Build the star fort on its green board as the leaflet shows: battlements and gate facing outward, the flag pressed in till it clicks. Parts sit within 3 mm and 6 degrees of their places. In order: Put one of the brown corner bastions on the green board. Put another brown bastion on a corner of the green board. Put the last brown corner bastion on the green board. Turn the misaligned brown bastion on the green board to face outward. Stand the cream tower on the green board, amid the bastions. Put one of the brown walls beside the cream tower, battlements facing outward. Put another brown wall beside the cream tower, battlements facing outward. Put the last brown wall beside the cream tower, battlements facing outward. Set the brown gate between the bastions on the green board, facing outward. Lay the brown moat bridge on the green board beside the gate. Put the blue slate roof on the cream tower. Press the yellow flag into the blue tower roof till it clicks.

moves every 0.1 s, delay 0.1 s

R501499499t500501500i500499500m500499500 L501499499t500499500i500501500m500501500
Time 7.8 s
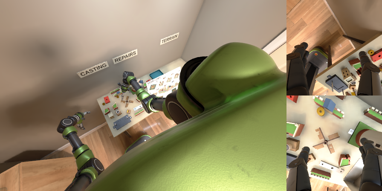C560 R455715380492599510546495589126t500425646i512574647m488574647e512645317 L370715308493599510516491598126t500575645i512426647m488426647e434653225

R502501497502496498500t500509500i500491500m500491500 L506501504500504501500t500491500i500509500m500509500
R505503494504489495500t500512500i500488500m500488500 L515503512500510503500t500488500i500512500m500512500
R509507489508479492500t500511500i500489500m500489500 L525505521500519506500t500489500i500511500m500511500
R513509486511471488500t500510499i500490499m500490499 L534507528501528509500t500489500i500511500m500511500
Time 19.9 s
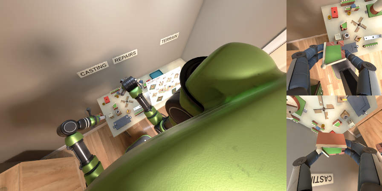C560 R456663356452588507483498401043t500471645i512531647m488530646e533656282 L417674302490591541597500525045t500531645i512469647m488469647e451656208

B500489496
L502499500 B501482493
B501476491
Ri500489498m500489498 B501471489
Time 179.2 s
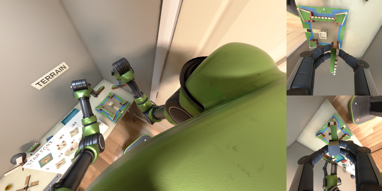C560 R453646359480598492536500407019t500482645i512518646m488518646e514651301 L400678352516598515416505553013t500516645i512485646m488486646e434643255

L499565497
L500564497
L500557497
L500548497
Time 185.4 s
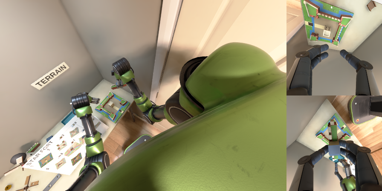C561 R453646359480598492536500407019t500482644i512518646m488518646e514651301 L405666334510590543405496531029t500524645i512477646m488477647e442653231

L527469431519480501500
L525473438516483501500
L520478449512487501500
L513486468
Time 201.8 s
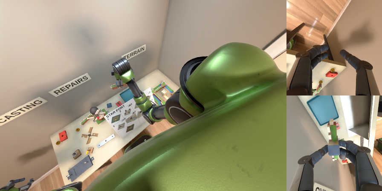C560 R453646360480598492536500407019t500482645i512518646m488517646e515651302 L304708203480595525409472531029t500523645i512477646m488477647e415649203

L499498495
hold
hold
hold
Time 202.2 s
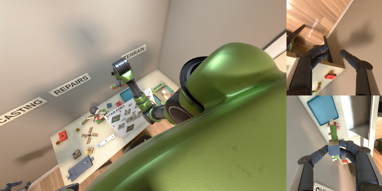C560 R453646360480598492536500407019t500482645i512518646m488517646e514651302 L303708201480595524409473531029t500523645i512477646m488477647e414649202

hold
hold
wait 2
B500497498
B501488491
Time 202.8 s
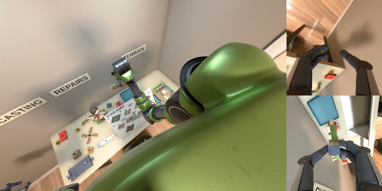C560 R453646360480598492536500407019t500482645i512518646m488517646e515651302 L303708202480595524409473531029t500523645i512477646m488477647e414649202

L502498501 B502476482
B502463473
B503452465
B503443459
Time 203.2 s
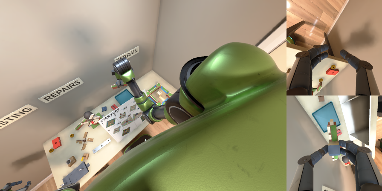C560 R455646361481598493536500407019t500482645i512518646m488517646e517651304 L305708203480595524409473531029t500523645i512477646m488477647e417649204

B503438454
B502435452
B502436452
B502439454
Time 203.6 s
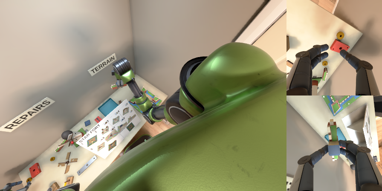C561 R453646359480598492536500407019t500482645i512518646m488517646e514651301 L303708201480595524409473531029t500523645i512477646m488477647e414649201

B503444458
B503452464
B502462471
B501473480
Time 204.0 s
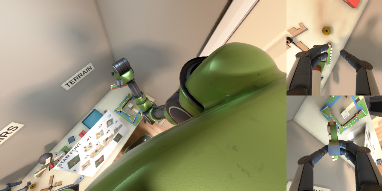C561 R453647359480598492536500407019t500482645i512518646m488517646e513651300 L302707201479595524409473531029t500523645i512477646m488477647e413648200

B501486490
hold
hold
hold
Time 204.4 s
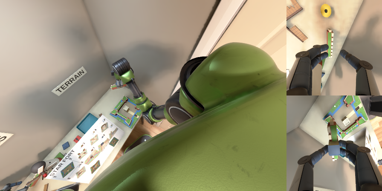C560 R453646359480598492536500407019t500482645i512518646m488517646e514651302 L303708201480595524409473531029t500523645i512477646m488477647e413648202

hold
hold
hold
hold
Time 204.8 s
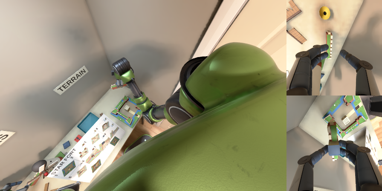C560 R453646360480598492536500407019t500482645i512518646m488517646e514651302 L303708202480595524409473531029t500523645i512477646m488477647e414649202

hold
hold
hold
hold
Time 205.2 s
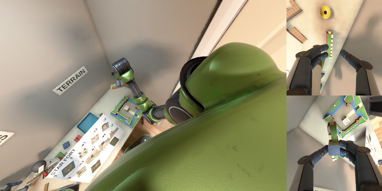C560 R453646360480598492536500407019t500482645i512518646m488517646e515651302 L303708202480595524409473531029t500523645i512477646m488477647e414649202

hold
L502499500500500499500
L501502500500500495500
L500505501501500489500
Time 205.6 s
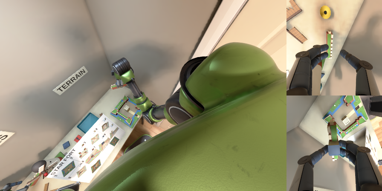C560 R453646360480598492536500407019t500482645i512518646m488517646e514651302 L303708201480595524409473531029t500523645i512477646m488477647e414649202

L498507501501500483500
L498509501502500480500
L498509501501500481500
L500508501501500485500
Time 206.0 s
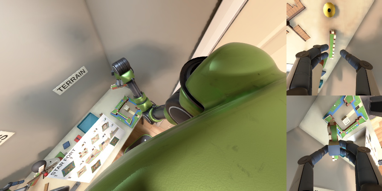C560 R453646360480598492536500407019t500482645i512518646m488517646e515651302 L303712202501597526405493530029t500523645i512477646m488477647e402642200

L501507501
L502507500
L502506500
L501504500
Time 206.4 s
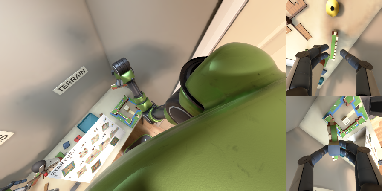C560 R453646360480598492536500407019t500482645i512518646m488517646e515651302 L303714202508596526405500530029t500523645i512477646m488477647e397639199

L501502500
hold
hold
hold
L502504499
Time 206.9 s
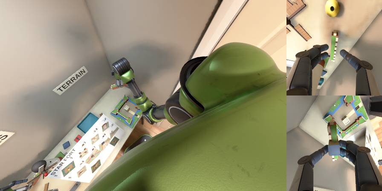C560 R453646360480598492536500407019t500482645i512518646m488517646e515651302 L303715202508596526405500530029t500523645i512477646m488477647e397639199

L502509499
L502515498
L502517498
L501518498
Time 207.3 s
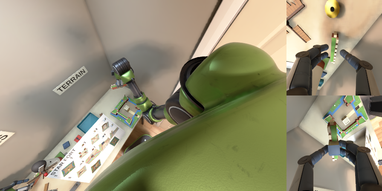C560 R453646360480598492536500407019t500482645i512518646m488517646e514651302 L303718202508596526405500531029t500523645i512477646m488477647e396638199

L501516499
L501513500500500500500
L502509500t500496500i500504500m500504500
Li500505500m500505500
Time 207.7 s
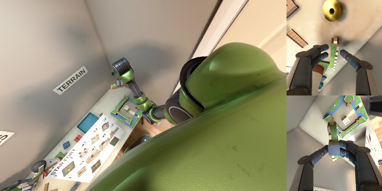C560 R453646360480598492536500407019t500482645i512518646m488517646e515651302 L303724202508596526405500531029t500523645i512477646m488477647e392635198

L502502500t500496500
Lt500496500i500505500m500505500
Lt500496500i500505500m500505500
Lt500496500i500505500m500505500
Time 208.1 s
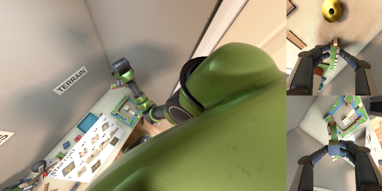C560 R453646360480598492536500407019t500482645i512518646m488517646e515651302 L303725202508596526405500531019t500519645i512482646m488482647e392635198

Lt500498499i500502499m500502499
Lt500492497i500505498m500505498
Lt500487494i500509496m500509496
Lt500486494i500510496m500510496
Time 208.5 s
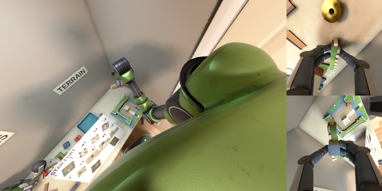C560 R453646360480598492536500407019t500482645i512518646m488517646e515651302 L303726202508596526405500531014t500516645i512485646m488485646e392635198

Li500511496m500511496
hold
hold
R511507497498508502500 L501489500501500500500
R520514495496517503500 L502476502503500500500
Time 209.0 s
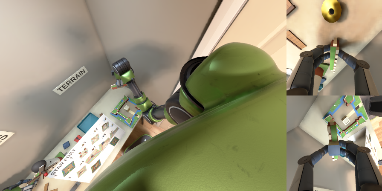C560 R453646360480598492536500407019t500482645i512518646m488517646e515651301 L303725202508596526405500531013t500515644i512485646m488485646e392635198

R531523492494529506500 L504457506508500501500
R537527491493537508500 L506440511513499502500
R539529490493542509500 L509430517516499503500
R538528490494544510500 L511426523518499503500
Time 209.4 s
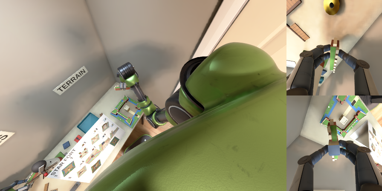C560 R462654357471596494505495400019t500482645i512518646m488517646e526655291 L304711204507593535405496530013t500515644i512485646m488485646e400641199

R535527490495545511500 L514428530518500503500
R534526491496545512500 L517431535517502503500
R532525491498545512500 L522435541515505503500
R532525490499545513500 L527440546513509503500
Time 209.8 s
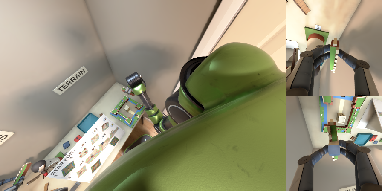C560 R472662355460592504462487408019t500482645i512518646m488517646e534656281 L307691213503586550405487528013t500515644i512485646m488485646e406644200

R532524490501545513500 L533449551510513502500
R532525490503545512500 L538458555507516501500
R532525490504545512500 L544470558504519499500
R532527490506545511500 L548481560501521498500
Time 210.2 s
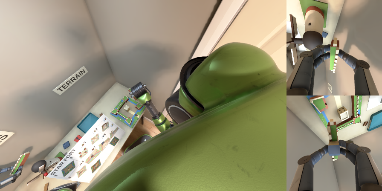C560 R483671352455584530420478444019t500482645i512518646m488517646e549654265 L318671232509580560410481540013t500515644i512485646m488485646e413648206

R534528489507545511500 L551491560499522496500
R536530488508544510500 L553500559497523495500
R535528489508540508500 L555506558496524495500
R532525490507533506500 L556510556496525494500
